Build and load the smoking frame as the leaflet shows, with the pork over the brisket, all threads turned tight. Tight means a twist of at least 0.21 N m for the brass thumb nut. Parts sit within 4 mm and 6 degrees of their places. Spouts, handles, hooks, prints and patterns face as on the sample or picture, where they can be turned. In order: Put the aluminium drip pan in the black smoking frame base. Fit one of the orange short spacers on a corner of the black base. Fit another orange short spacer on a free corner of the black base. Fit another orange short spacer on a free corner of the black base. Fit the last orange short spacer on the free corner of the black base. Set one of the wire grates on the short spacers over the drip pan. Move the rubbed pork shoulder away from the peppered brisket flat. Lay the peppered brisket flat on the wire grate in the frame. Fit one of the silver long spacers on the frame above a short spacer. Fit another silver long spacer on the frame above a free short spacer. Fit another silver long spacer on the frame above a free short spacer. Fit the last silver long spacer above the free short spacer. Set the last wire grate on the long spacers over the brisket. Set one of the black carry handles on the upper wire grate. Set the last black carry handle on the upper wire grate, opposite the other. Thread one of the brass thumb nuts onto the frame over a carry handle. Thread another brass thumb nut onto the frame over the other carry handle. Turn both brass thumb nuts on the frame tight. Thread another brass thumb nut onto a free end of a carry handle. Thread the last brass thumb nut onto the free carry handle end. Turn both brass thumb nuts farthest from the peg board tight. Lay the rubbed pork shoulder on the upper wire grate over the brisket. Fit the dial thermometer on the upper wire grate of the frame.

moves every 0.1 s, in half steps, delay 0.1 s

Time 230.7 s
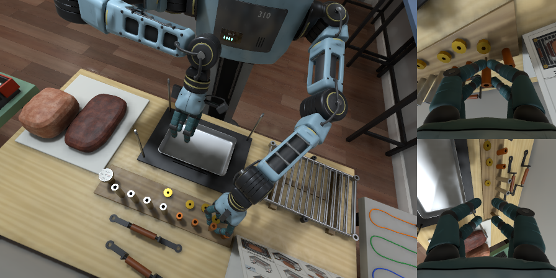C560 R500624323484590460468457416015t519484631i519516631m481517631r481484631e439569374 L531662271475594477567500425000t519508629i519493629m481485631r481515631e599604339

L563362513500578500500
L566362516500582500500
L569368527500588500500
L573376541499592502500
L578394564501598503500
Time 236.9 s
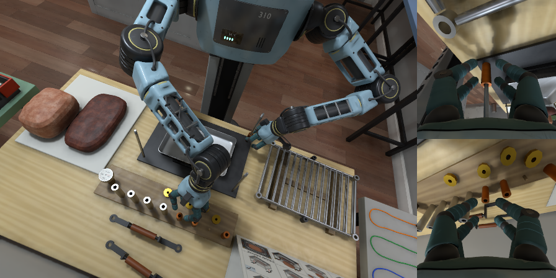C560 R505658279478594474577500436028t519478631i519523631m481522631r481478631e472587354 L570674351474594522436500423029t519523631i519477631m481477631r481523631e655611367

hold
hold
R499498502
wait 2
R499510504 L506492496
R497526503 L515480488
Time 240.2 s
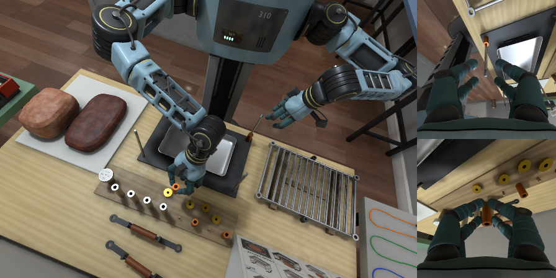C560 R500648299475594477565499424003t519489630i519509628m481516631r481485631e456577359 L574631347474594522436500423029t519523631i519477631m481477631r481523631e658596364

R471396606502526501500
R467398605502528501500
R452404600501528503500
R432414595501528503500e434460564
R410428586502528501500
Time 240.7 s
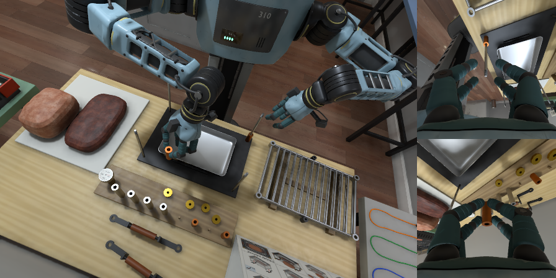C560 R492629318471594481551499414003t519489629i519509628m481516631r481485631e444568369 L574630347474594522436500423029t519523631i519477631m481477631r481523631e658596364

R392442576502528501500
R387456566502526501500
R393468555502524501500
R419488540502518501500
R447504525
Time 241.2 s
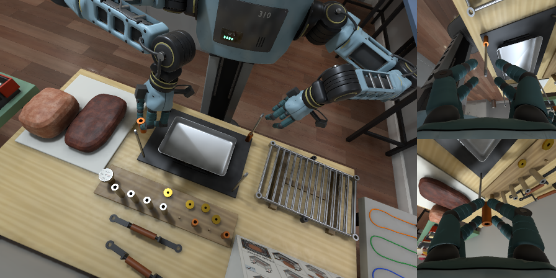C560 R473621330469594486537499407003t519489629i519509628m481516631r481485631e430567385 L574630347474594522436500423029t519523631i519477631m481477631r481523631e658595364

R472512514501506503500
hold
hold
hold
hold
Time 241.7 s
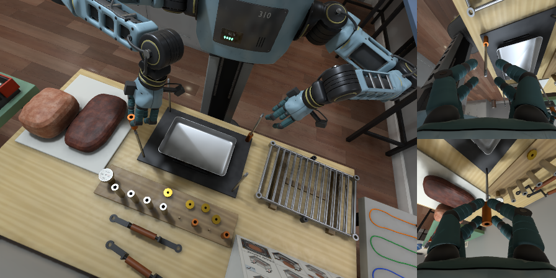C560 R469623332468594488535500406003t519489629i519509628m481516631r481485631e429569387 L574630347474594522436500423029t519523631i519477631m481477631r481523631e658595364

R499508502
R498516499498502499500
R499522497
R499524497
R500522500498500499500
R501520503
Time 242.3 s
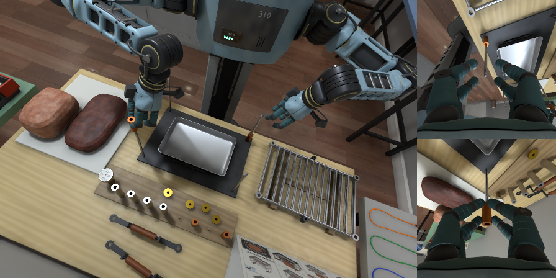C560 R469626331468594487534499406003t519489629i519509628m481516631r481485631e428570387 L574630347474594522436500423029t519523631i519477631m481477631r481523631e658595364

R501512503
hold
hold
hold
hold
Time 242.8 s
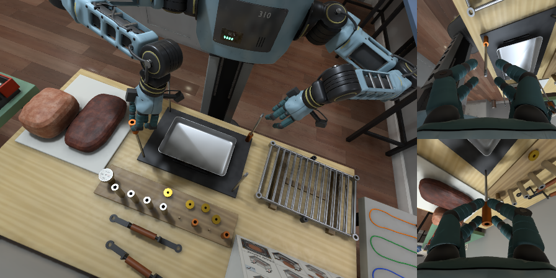C560 R469628331468594487534498406003t519489629i519509628m481516631r481485631e428571387 L574630347474594522436500423029t519523631i519477631m481477631r481523631e658595364

hold
hold
R501498503
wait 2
R501514503 L499500485
R501534503e501502496 L495500465
R501568503 L490500429
R499596502 L484500398500496500500
R499618502 L477498374500486500500
R499630502 L470498361500476500500
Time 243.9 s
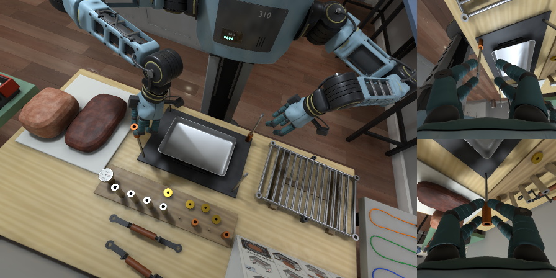C560 R469639331468594487534499406003t519489629i519509628m481516631r481485631e429574385 L573631336474594522437500423029t519523631i519477631m481477631r481523631e652597357

R501634503 L465498360498460499500
R501634504e510548476 L460500360498446499500
R501626504e515544473 L453500362496428499500
R501614504e516540476 L449504363496414499500
R501586504 L443512367496402501500e437494462
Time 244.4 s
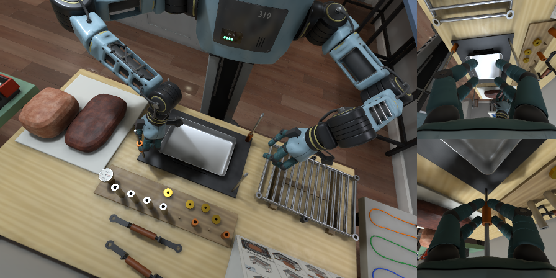C560 R469664331468594487534499406003t519489629i519509628m481516631r481485631e431583380 L565631309469594514463502407029t519523631i519477631m481477631r481523631e639598347

R501558503 L441524375496396501500
R501530503t500497500i500503501m500496498r500503498 L438540382496392501500
R501512503t500492501i500509502m500502500r500497500 L435556392496390501500
Rt500489502i500513503m500506501r500493501 L434576402496390501500
Ri500511502m500507500r500493500 L433590410497390501500
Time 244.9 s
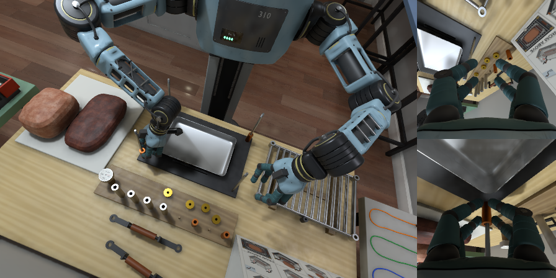C560 R469674331468594487534499406013t519484630i519514629m481517631r481483631e433586378 L554637285468594491529501404029t519523631i519477631m481477631r481523631e625598341

Rm500505500r500495500 L435596417497394501500
Rt500498500 L439594425496402501500
L450578441496420499500
L463558458496440499500
L479534476496464501500
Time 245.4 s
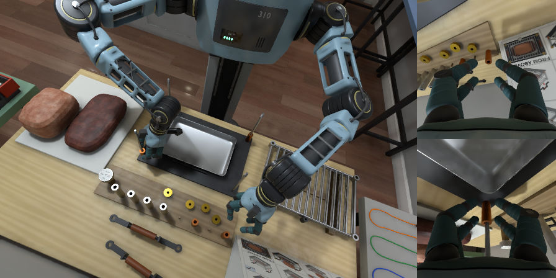C560 R469674331468594487534498406028t519478631i519522631m481523631r481477631e433586378 L542655270480595474580500440029t519523631i519477631m481477631r481523631e606602338

hold
L497506497497492501500
hold
L501498503
hold
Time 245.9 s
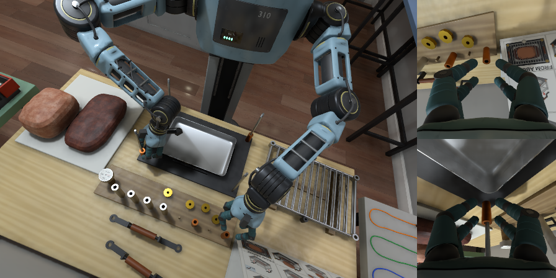C560 R469673331468594487534498406028t519477631i519522631m481523631r481477631e433586378 L540658267483594471587500450029t519523631i519477631m481477631r481523631e603603339

hold
R513492506 L501510503
R522480509 L502528501
R532456513 L500556500
R532428513 L500576500
R524400510 L501578503
